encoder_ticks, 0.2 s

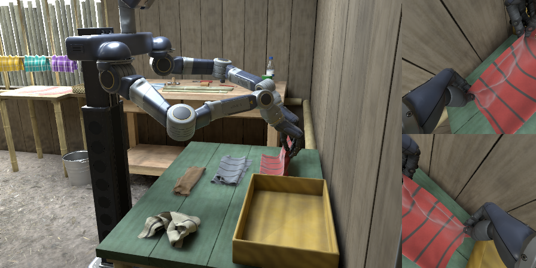R joints 16 67 -66 58 44 -61 27, 679 -66 119, -1 5 -100, 98 21 0, 0, tips 17 44 124, 21 54 126, 5 48 126, -13 47 122, -28 49 109. L joints 31 82 -99 65 70 -44 32, 665 148 103, -1 -5 -100, -98 21 0, 0, tips 15 -40 125, 21 -53 126, 3 -50 125, -12 -47 122, -28 -49 109. Torso joints 569. Base. Camera 684 -1299 580, -26 92 -30, 96 26 -2
2227,2810,1293,2709,2554,1351,2359,0,17,44,124,21,54,126,5,48,126,-13,47,122,-28,49,109,2401,2978,925,2783,2844,1546,2410,0,15,-40,125,21,-53,126,3,-50,125,-12,-47,122,-28,-49,109,569,0,0,2048

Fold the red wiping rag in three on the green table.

2229,2811,1287,2711,2556,1354,2364,0,18,69,112,19,35,119,5,41,121,-13,47,122,-28,49,109,2401,2977,925,2783,2842,1547,2411,0,18,-70,112,20,-34,118,4,-42,121,-12,-47,122,-28,-49,109,570,0,0,2048
